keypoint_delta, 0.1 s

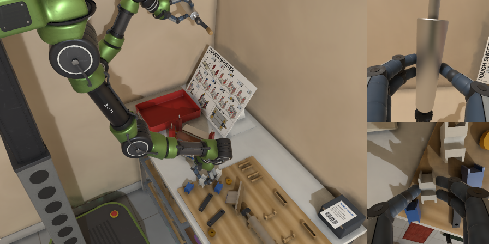R 80 1178 893, 0 100 0, 86 0 -52, 21, tips 0 -19 145, 12 19 146, -12 19 146. L 19 632 1346, 94 17 31, -16 98 -5, 29, tips 0 24 144, 12 -22 146, -12 -22 146. Base. Camera 1223, 0 69 73, 100 0 0

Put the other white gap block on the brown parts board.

R499484499496501503506500498t500497500i500503500m500503500 L500499500502486500497515499t500470486i500524491m500525489 B500500500
